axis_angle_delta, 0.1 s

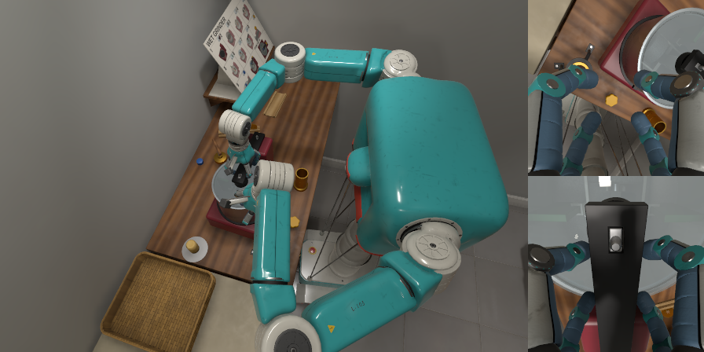R 481 -45 1094, 0 -1 -100, 54 -84 1, 59, tips 0 -36 122, 37 0 123, 0 36 123, -36 0 123. L 412 150 1199, 29 -10 -95, 89 -32 31, 46, tips 0 30 123, 30 0 123, 0 -30 123, -30 0 123. Base. Camera 305 456 1885, 11 -51 -85, -99 -13 -5

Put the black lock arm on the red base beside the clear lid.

right position: 0.0 0.1 0.6; rotation: 0.08 0.10 -0.99 0.5; gripper: 6.2; thumb: 0.0 -0.2 -0.1; index: 0.2 0.0 0.0; middle: 0.0 0.2 0.0; ring: -0.2 0.0 0.0
left position: 0.0 0.0 0.0; gripper: 4.6; thumb: 0.0 0.0 0.0; index: 0.0 0.0 0.0; middle: 0.0 0.0 0.0; ring: 0.0 0.0 0.0
base: 0.0 0.0 0.0
